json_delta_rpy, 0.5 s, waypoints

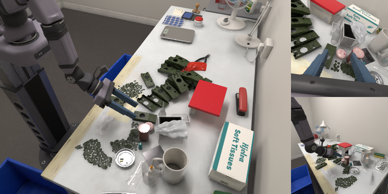R 602 -48 842, 80 17 -58, 33 -93 19, 66. Camera 854 -539 1503, -26 64 -73, 93 38 0

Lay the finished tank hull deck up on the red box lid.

{"arm": {"position": {"x": -13.5, "y": 26.3, "z": -12.4}, "rotation": {"roll": 10.5, "pitch": 2.2, "yaw": -8.7}}}
